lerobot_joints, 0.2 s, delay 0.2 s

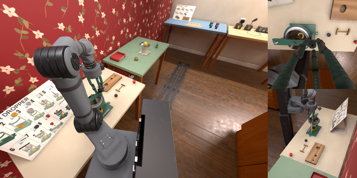R joints 34 41 2 113 -22 77 63, 258 -351 224, 0 0 -100, 35 -94 0, 42. Torso joints 683. Base. Camera -49 90 756, 9 -66 -74, -99 -14 0
{"j1.pos": 34.4, "j2.pos": 40.7, "j3.pos": 1.9, "j4.pos": 113.2, "j5.pos": -21.8, "j6.pos": 76.7, "j7.pos": 63.0, "grip.pos": 33, "t1.pos": 683.2, "forward.pos": 0.0, "left.pos": 0.0, "turn_left.pos": 0.0}

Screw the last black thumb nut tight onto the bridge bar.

{"j1.pos": 37.2, "j2.pos": 40.2, "j3.pos": -3.6, "j4.pos": 110.5, "j5.pos": -21.6, "j6.pos": 80.9, "j7.pos": 54.4, "grip.pos": 38, "t1.pos": 683.2, "forward.pos": -0.1, "left.pos": -0.2, "turn_left.pos": 0.0}
